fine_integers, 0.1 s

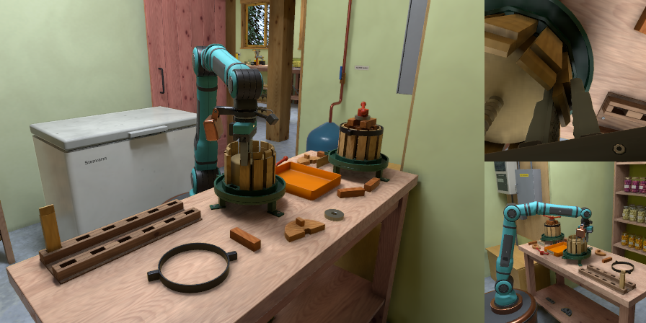R 695 229 176, 1 0 -100, 99 -17 1, 13. Base. Camera 1661 273 500, -95 -5 -32, -6 100 0
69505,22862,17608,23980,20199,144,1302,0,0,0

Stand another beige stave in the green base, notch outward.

69581,22840,17473,23989,20206,120,3402,0,0,0
